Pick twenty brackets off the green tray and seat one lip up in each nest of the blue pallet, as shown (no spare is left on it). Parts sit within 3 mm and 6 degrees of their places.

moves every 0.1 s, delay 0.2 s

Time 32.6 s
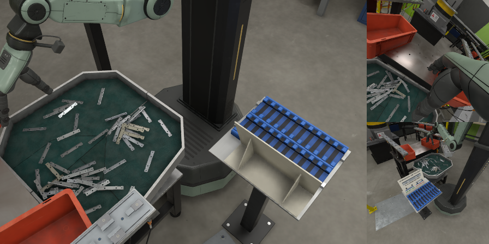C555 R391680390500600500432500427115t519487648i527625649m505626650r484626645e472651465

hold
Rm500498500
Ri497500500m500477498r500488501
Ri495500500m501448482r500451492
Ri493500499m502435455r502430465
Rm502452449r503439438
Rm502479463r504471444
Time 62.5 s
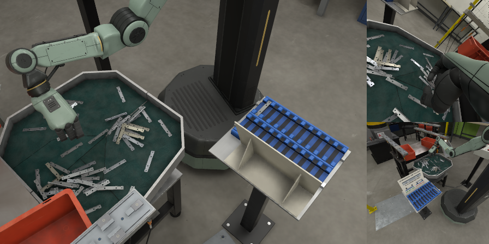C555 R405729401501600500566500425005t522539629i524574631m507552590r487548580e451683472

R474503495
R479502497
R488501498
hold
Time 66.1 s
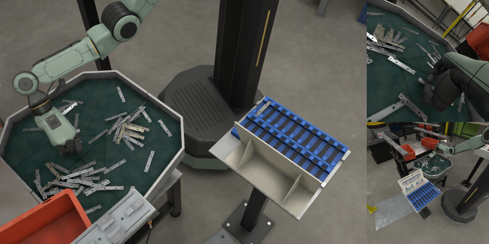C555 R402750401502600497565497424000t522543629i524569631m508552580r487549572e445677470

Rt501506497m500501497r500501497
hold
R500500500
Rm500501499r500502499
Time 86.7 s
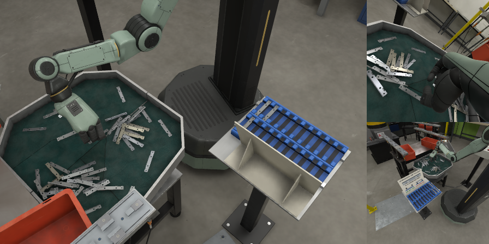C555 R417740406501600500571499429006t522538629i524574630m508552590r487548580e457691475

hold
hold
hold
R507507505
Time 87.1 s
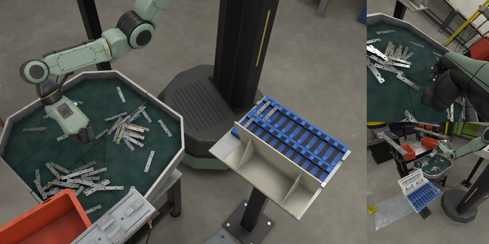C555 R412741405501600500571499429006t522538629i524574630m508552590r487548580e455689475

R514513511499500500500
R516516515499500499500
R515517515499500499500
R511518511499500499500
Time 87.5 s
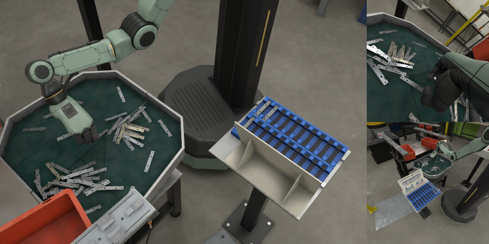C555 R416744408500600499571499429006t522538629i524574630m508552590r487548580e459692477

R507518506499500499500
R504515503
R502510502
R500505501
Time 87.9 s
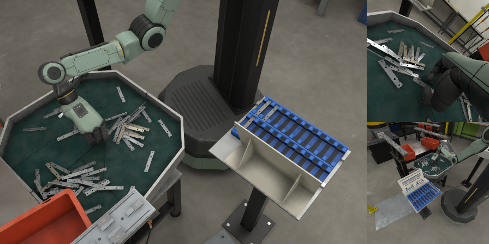C555 R421753413502600498571497429006t522538629i524574630m508552590r487548580e464698482

R500502500
Rt500499500i500499500
Rt501501499i501497499m500500497r500500498
Rt501504498i501495498m500499496r500500496
Ri501495498
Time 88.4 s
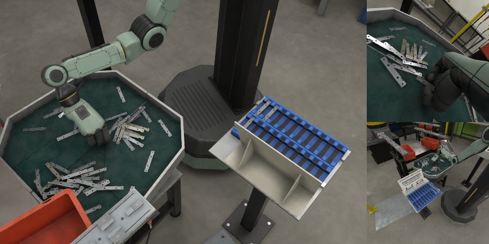C555 R421755413502600497571497429005t522539628i524574630m508552590r487548580e464698483

R500497500t500504499i500496499m500500496r500500496
R500492500t500503500i500497500m500500496r500500497
R500489500m500500496r500500497
R500486500t500504499i500497499m500500496r500501497
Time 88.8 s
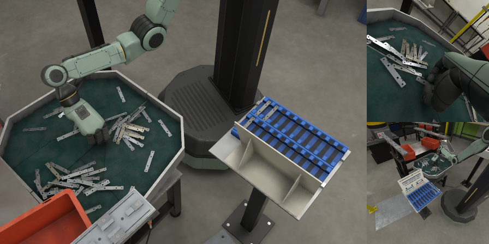C555 R421754413502600498571497429000t523542627i525569628m508552584r487548575e464698483

R500481500i500496499m500500496r500501497
R500479500t501505498i501496499m500500496r500501497
R500486500m500501497r500501497
Ri501496499m500501498
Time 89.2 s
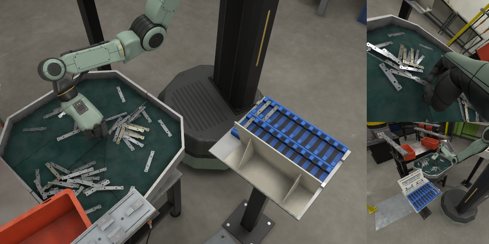C555 R421747413502600497571497429000t522543628i525568629m508552579r487549571e464698482

Rt500506498m500502498r500501498
R500500500500500499500r500502499
hold
R500501500t501506497i501495498
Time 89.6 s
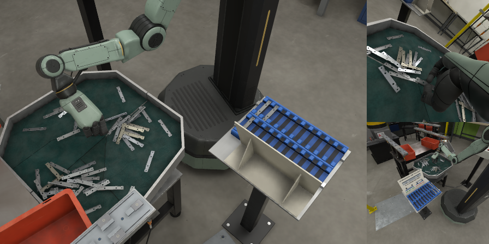C555 R421745413502600497571496429000t523543628i525568630m508554576r487551568e464698482

R498506502
R496511504
R495512505
R495512504
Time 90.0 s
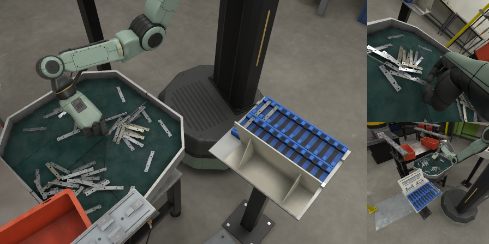C555 R420747414503600498571496429000t523543629i525568630m508554576r487552568e463698483

R497513502
R499513501
R500510500
R500507500t500505497i500496498
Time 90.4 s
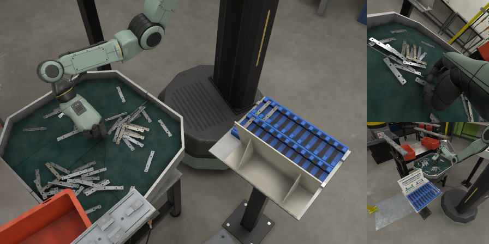C555 R419753415503600497571496429000t523543629i525568630m508554576r487552568e462697483

Rt500502499i500499499
Rt500499500i501500500
Ri500501500
Rt500498500i500501500
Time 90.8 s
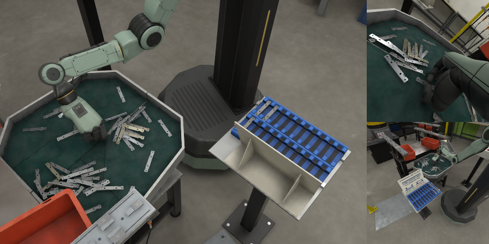C555 R419755415503600497571496429000t523543628i525568630m508554576r487552568e463697483

hold
Rt500496501i500503500
Rt500494501i499506500m500499504r500498503
Rt500493501m500498508r500499506
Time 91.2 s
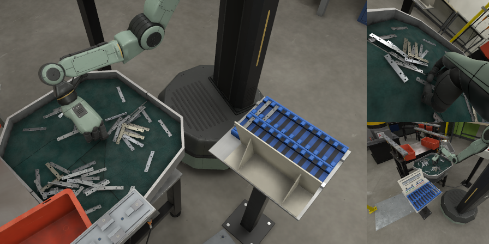C555 R419755415503600497571496429001t523542628i525569630m508554576r487552568e463697483

Rm500498509r500499506
Rt500496500i499501500m499499508r500499507
Rm499500506r500498505
Rt500498501r500498505
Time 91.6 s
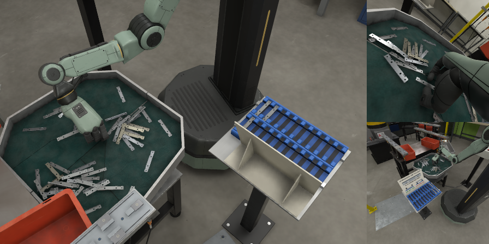C555 R419755415503600497571496429008t523536628i524575630m508552584r487551574e463697483

Rt500499500m500501502
R501501500t500499501i500499501
Rt500504500i501496500m500501501
Rm500500501
R500502500i501495500
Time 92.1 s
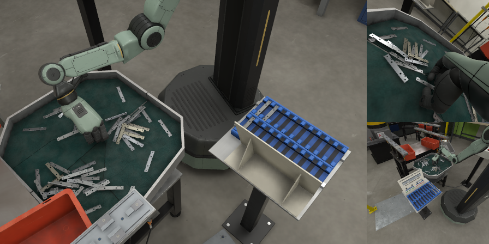C555 R419755415503600497571496429010t522535628i524575630m508552589r487548579e463697483

Rt500503500i500496500
Ri500496501
Rt500503501i500496501
Rt500503501i500496501
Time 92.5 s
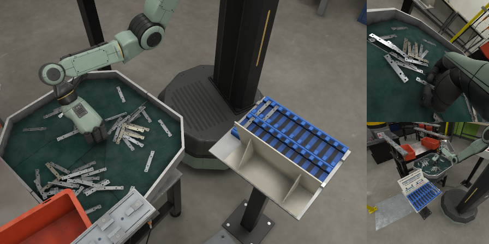C555 R419755415503600497571496429003t523539628i525570630m508552590r487548579e463697483

Rt499504500i500495500
Rt500500499i500499499
Rt500503498i500497498m500500499r500500499
Rt501505497i501495497m500500496r500500496
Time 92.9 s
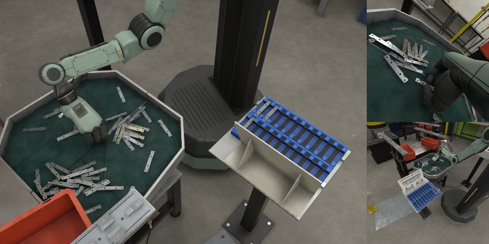C555 R419755415503600497571496429000t522541629i525567631m508552590r487548579e463697483

Rt501506498
R500498500i501494498m500500496r500500496
R500494500m500500496r500500497
R500490500i501494497m500500496r500500497
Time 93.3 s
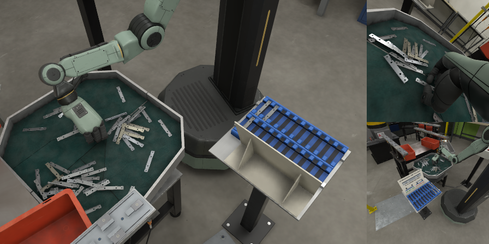C555 R419755415503600497571496429000t522541628i525567630m508552586r487548576e463697483

R500486500m500500496r500501497
R500481500m500500496r500501497
R500478500
R500486500m500500497r500501497
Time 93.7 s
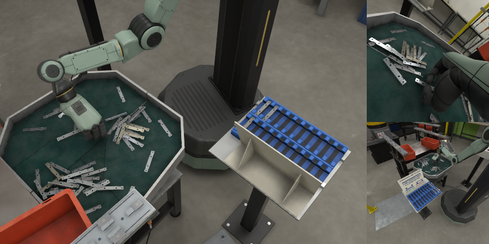C555 R419751415503600497571496429000t522541629i525566631m508552582r487549573e463698483

Rm500501497r500501497
hold
Rm500501498r500502498
R502499500
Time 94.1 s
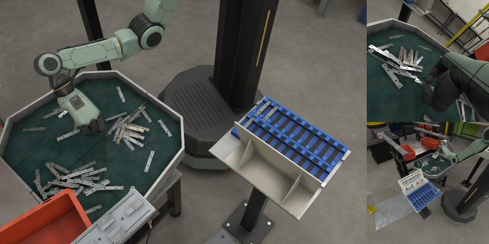C555 R419745415503600497571496429000t522541629i525566631m508553577r487550568e462697483

R513495500
R527490500
R538486499501500500500
R545484499
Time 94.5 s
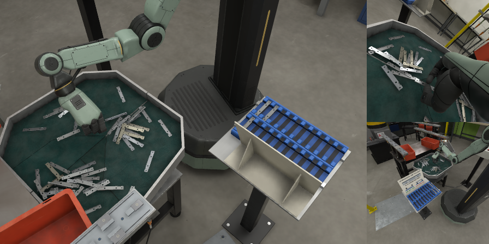C555 R421744415503600497571496429000t522541629i525566631m508554576r487552567e464698483

R549483499
R551483499500500498500
R551483499
R551484499
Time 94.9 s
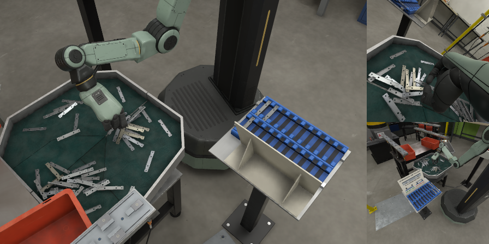C555 R440737415502600498570497429000t522541629i525566631m508554576r487552567e477706487

R552486499501501499500
R553488499
R553489499501500498500
R553491499
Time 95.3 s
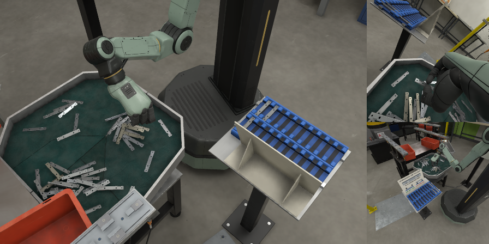C555 R464729414502600498570497428000t522541629i525566631m508554576r487552567e489710491

R553493499500500498500
R554495499
R554496499
R554497499500501498500
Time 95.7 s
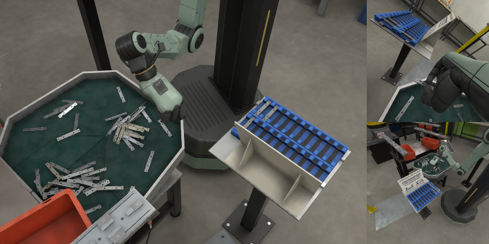C555 R487725415503600499570498428000t522541629i525566631m508554576r487552567e499713496

R553497498
R554497497
R554497497500500499500
R554498496
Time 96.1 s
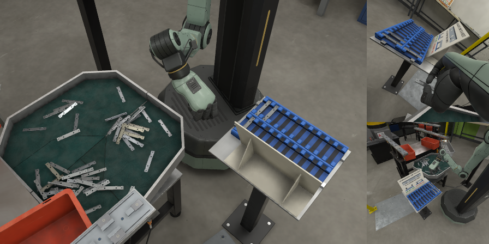C555 R515723414504600500569497427000t522541629i525566631m508554576r487552567e508715502

R551498493500500498500
R548500490
R540505485
R530510483
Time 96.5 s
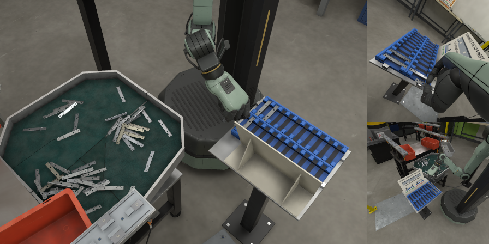C555 R535722413504600501569498427000t522541629i525566631m508554576r487552567e511715502

R520514484
R512514487
R506509492500500499500
hold
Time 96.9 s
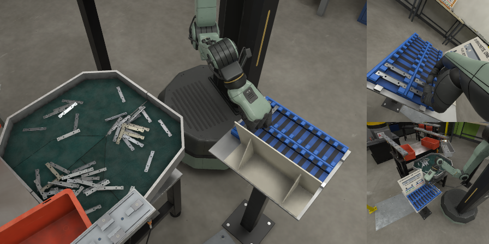C555 R550726407505600501569498427000t522541629i525566631m508554576r487552567e513714498

hold
hold
R499504500500501499500
R499508500
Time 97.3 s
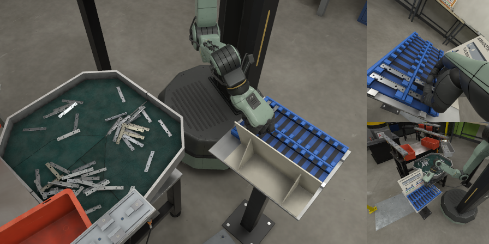C555 R551728405505600501569497427000t522541629i525566631m508554576r487552567e514714497

R500509500
R500507500
R500504500
R500502500t500505498i501496497
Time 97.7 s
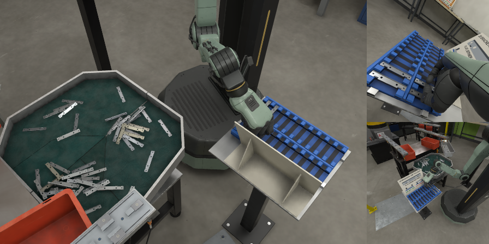C555 R551731405506600501568497427000t522541629i525566631m508554576r487552567e513714499

R500501500500501500500t500502499i500498499
Rt500499500i500501500
R500501500
Rt500498500i500501500
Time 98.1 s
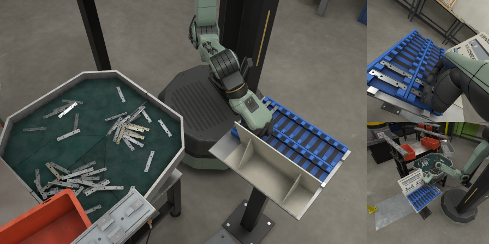C555 R551732405506600501567497426000t522541629i525567631m508554576r487552567e513715499

Rt500498500i500502500
Rt500496500i499504500
Rt500495500
Rt500495501
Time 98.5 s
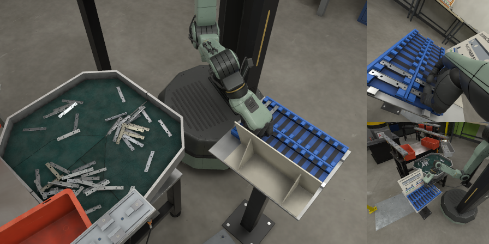C555 R551733405506600501567497426003t522539628i525568631m508554576r487552567e513715499

Rt500496501i500501500
Rt500497501
hold
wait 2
R499499501
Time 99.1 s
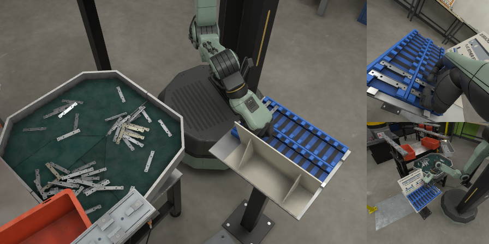C555 R551732405506600501567497426008t522535628i524571631m508554576r487552567e513715499

R499495502
R499490502t500500501i500503500m500499514r500496513
R494482506499500503500t500504500
R487478513499501506500t500505500m500500508r500499507
R474482518500506505500m500500503r500500503
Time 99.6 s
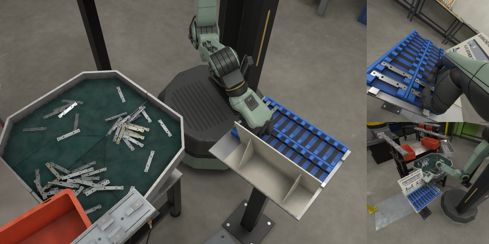C555 R550729406506600501567497426009t522534629i524573631m508552583r487549573e513715499

R462489519500513502500
R453496517500517501500m500500502
R449500514501519500500
R447503512501521500500
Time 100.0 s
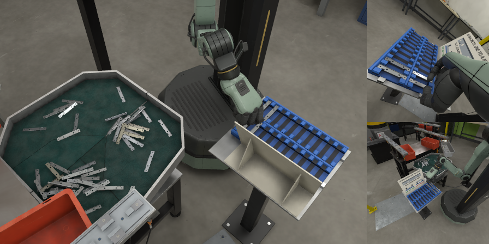C555 R537722413500600499557499418006t522538629i524574631m508552589r487548579e511716507

R447503511501523501500
R446503511501524501500
R446503511500525501500
R446503510500525502500
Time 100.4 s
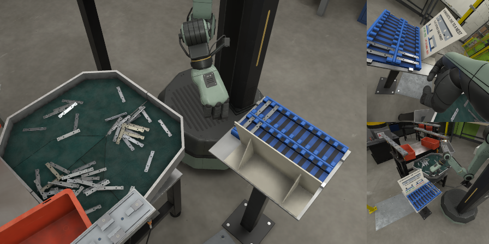C555 R516723418501600500531499405006t522539629i524574631m508553589r487548580e511716514

R447503510501526502500
R447503510501527501500
R446503510500527501500
R446504510500527502500
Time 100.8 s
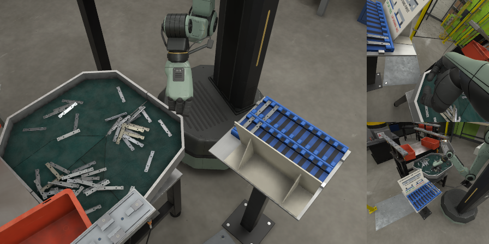C555 R493724422501600500493500400006t522539629i524574631m508553590r487548580e512716519

R447506510501527502500
R447507510501527502500
R447507510500527501500
R447509510500526501500
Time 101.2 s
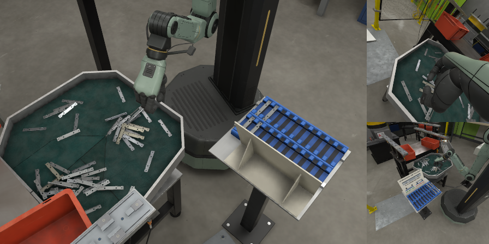C555 R469726426501600500454500411006t522539629i524574631m508553590r487548580e512716518

R447510510501526502500
R447511510501526502500
R447513510500525501500
R448513510500523501500
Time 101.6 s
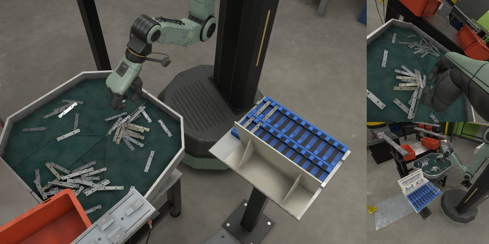C555 R445730430501600500423501436006t522539629i524574631m508553590r487548580e509716513

R448513510501522502500
R449513510501521502500
R452512509500519501500
R458510508500516501500
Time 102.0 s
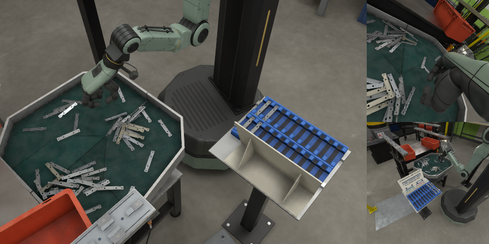C555 R422735434501600500406501467006t522539629i524574631m508553590r487548580e501715506

R464509507501512502500
R471508506501507502500
R477506505
R487503502
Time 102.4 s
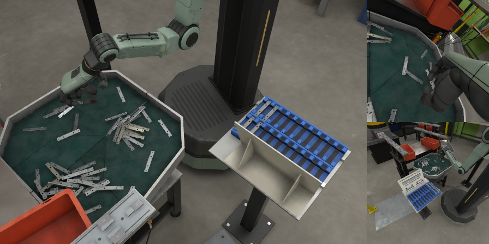C555 R404740438501600500400501491006t522539629i524574631m508553590r487548580e492713499

hold
hold
hold
R501507491
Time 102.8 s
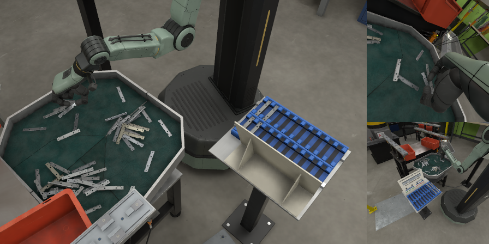C555 R397742439500600500400500493006t522539629i524574631m508553590r487548580e489712498

R501513482499500501500
R501516478500500502500
R501517479500500502500
R501517484
